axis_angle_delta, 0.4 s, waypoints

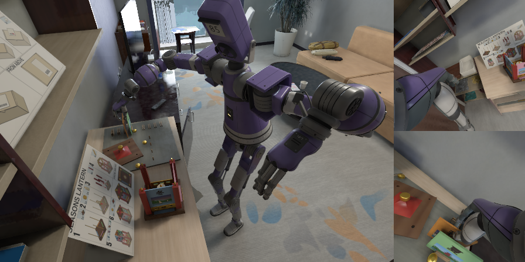R 504 -488 130, 0 0 -100, 97 -22 0, 8, tips 15 35 124, 23 59 126, 6 59 126, -10 40 66. L 300 500 463, 0 0 -100, -100 0 0, 96, tips 15 12 123, 21 -106 124, 4 -106 125, -13 -107 122. Base. Camera 626 695 893, -37 -68 -63, -86 51 -4

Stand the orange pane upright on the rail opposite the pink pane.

right position: 0.0 0.0 0.0; gripper: 0.0; thumb: 0.0 0.6 -0.1; index: -0.2 -0.5 -0.2; middle: -0.1 -0.3 0.0; ring: 0.0 0.0 0.0
left position: 0.0 0.0 0.0
base: 0.0 0.0 0.0
